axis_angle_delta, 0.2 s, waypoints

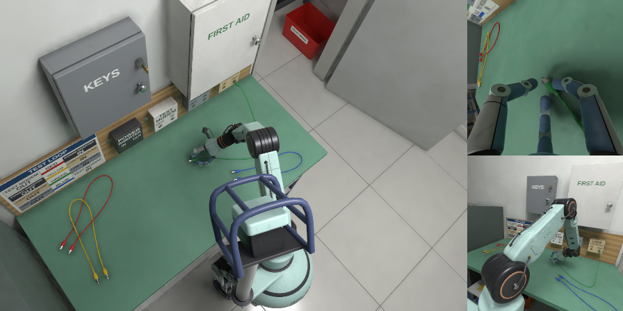R 512 -6 33, 28 70 -66, -24 -62 -75, 28, tips 0 -23 147, 19 11 146, -19 11 147. Base. Camera -104 521 1677, 28 -37 -89, -61 -78 13

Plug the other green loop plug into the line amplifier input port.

position: 0.1 0.3 -1.4; rotation: -0.05 -0.73 -0.68 0.1; gripper: 2.8; thumb: 0.0 0.0 0.0; index: 0.0 0.0 0.0; middle: 0.0 0.0 0.0
base: 0.0 0.0 0.0
